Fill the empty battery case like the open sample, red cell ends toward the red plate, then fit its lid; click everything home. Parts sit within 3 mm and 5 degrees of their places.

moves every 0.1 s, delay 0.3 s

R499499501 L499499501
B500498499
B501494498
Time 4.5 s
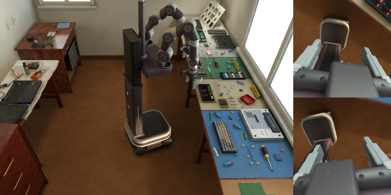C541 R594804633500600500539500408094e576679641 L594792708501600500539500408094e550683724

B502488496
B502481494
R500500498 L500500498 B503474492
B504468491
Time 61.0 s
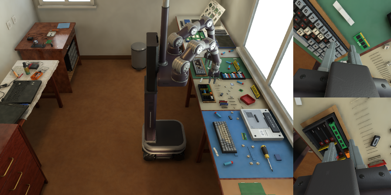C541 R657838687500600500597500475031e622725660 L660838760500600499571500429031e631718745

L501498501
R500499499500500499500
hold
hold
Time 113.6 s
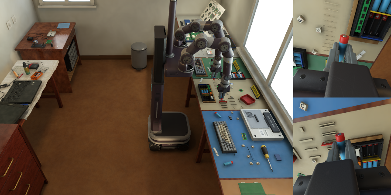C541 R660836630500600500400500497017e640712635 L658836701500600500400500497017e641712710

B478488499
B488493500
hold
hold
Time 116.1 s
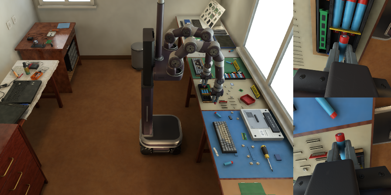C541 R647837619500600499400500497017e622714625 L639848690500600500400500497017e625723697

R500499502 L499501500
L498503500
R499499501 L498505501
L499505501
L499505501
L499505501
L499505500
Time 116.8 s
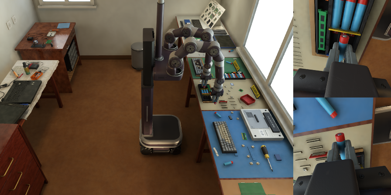C541 R647837619500600499400500497017e622714625 L639850690500600500400500497017e625724697

L499505500
L499505501
L499505501
L499504501
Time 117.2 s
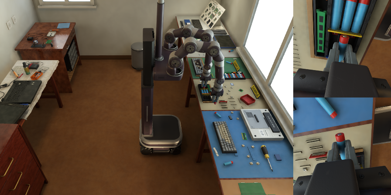C541 R647837619500600499400500497017e622714625 L639852690500600500400500497017e625727697

L499504500500500499510
L499503500500500499507
hold
L499500501
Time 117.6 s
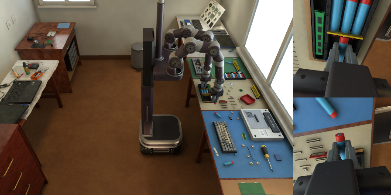C541 R647837619500600499400500497017e622714625 L639855690500600500400500497017e626729697

hold
hold
L499491501
R499498502 L500481502
R499498510 L502467508
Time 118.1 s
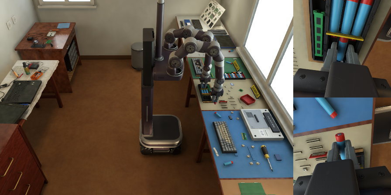C541 R647837619500600499400500497017e622714625 L639856690500600500400500497024e626730696

R498499521 L506459517
R497499539 L512465533500498501500
R497498554501500500500 L516478548500497501500
R497499563 L519490556500497501500
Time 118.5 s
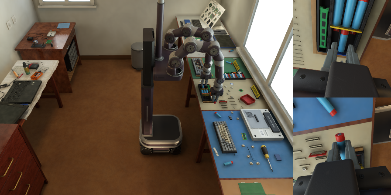C541 R647837622500600499400500497017e622714626 L639846692501600500400501497024e625723698

R497499565 L521496558500497500500
R496499566 L521499558500497500500
R496499566 L520499557
R496501566 L520499557501497500500
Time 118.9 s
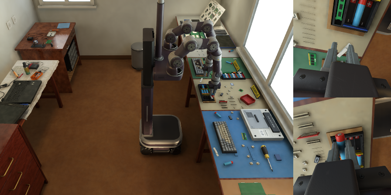C541 R647837644500600499400500497017e622714641 L647838712500600499400500493024e627714714

R496504564 L520500558501497500500
R497514559 L521500558501497499500
R497523551 L521500558501497499500
R498525532 L520500555501497500500
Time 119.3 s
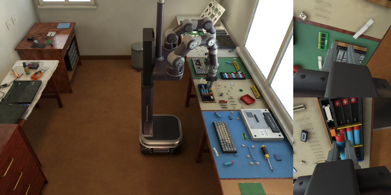C541 R646837672500600499400500497017e619716660 L655838736499600499401499489024e629715732

R499522515 L518499551501497500500
R499513504 L514499538
R499504499501500500500 L509499524
R499499498 L504499512
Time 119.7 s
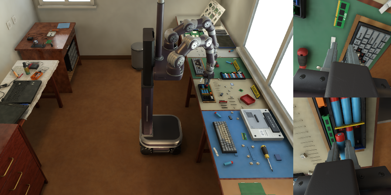C541 R645846690500600499400500497017e617726673 L664838760499600499401499485024e629720748

hold
hold
hold
hold
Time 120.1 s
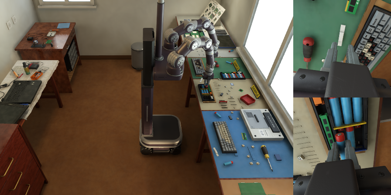C541 R645849690500600500400500497017e618729674 L667838769500600500401500484024e629724755

hold
R499499498 L499498498
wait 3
R499500499
R499502498
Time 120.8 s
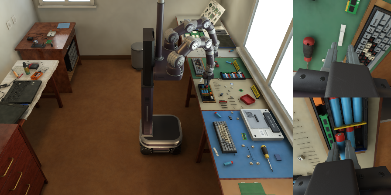C541 R645849690500600500400500497017e618729674 L668838769500600500401500484024e629724755

R499504496500499500500
R499504497
R499504498
R499505499
R499505499
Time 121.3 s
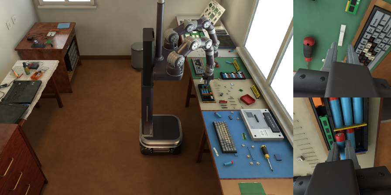C541 R645850689500600500400500497017e618730673 L668838769500600500401500484024e629724755

R499504500500500500510
R499502500500500500507
hold
hold
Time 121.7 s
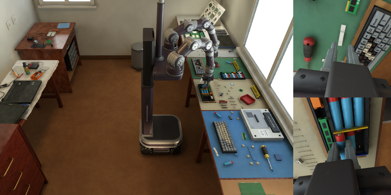C541 R645852689500600500400500496017e618732674 L668838769500600500401500484024e629724755

hold
hold
R499490499 L500506500500499500500
R500480497500499500500 L500514501
R505470486500492500500 L499521502
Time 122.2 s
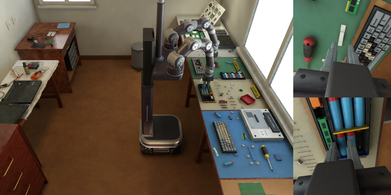C541 R645853689500600500400500496024e618733674 L668838769500600500401500484024e629724755

R511465472500483500500 L499525502
R517472457500474500500 L499526500
R521484447500467500500 L499525499
R524494442500464500500 L499520499
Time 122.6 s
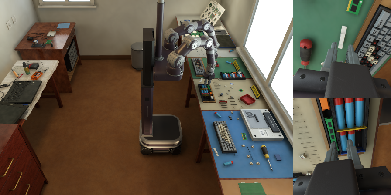C541 R646844686500600500401500488024e618726672 L668845770499600500401499483024e629730756

R525498442499463500500 L499515499
R524499442499463500500 L499508499
R524499441499462499500
R524500440499462499500
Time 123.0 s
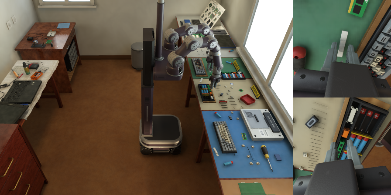C541 R655838664500600501417500444024e622719657 L668855770499600500401499483024e631740756

R525500441499463499500
R524500443499464500500
R522499447499467500500
R516499459499475499500
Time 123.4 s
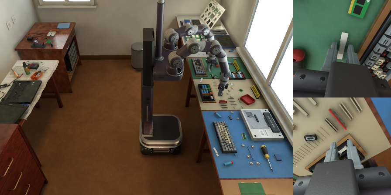C541 R666838640500600501458501409024e628721641 L668857769500600500401500483024e631742756

R510500473499483499500
R505499486499491499500
hold
R500499499500500500500
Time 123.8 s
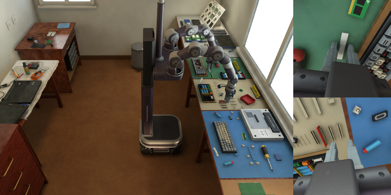C541 R674838621500600501498501400024e631725628 L668857769500600500401500483024e631742756

hold
hold
L499501501
L499503501
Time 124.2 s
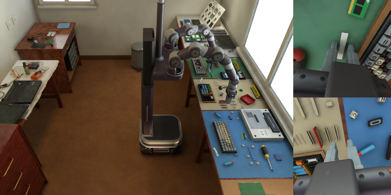C541 R675838619500600500503500400024e631726626 L668857769500600500401500483024e631742756

L499503501
L499501500500500500476
hold
hold
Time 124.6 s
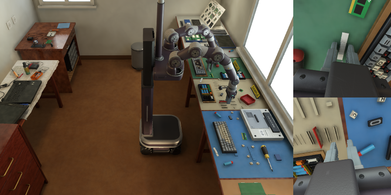C541 R675838618500600500503500400024e631726625 L668858770500600500401500483024e631743756

hold
L499497500
L499491500
L499481499
L498465496500499500500
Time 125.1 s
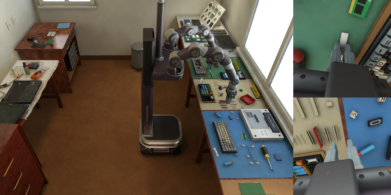C541 R675838618500600500503500400024e631726625 L668858770500600500401500483011e631743756

L496454490500496500500
L491457473500489500500
L486469456500482501500
L483483446500477501500
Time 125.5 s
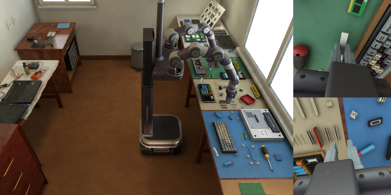C541 R675838619500600500503500400024e631726625 L668850769500600500401500483011e630735756

L482493442499475501500
L481499440499475501500
L480500440499475501500
L481499440500475500500
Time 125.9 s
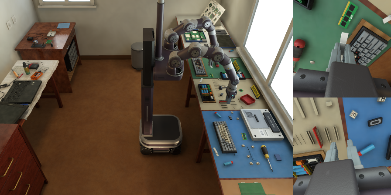C541 R674838618500600500503500400024e631726625 L663837754501600501408501461011e629719746

L481499440500475500500
L481500440499474500500
L481500441499474500500
L481500441499475500500
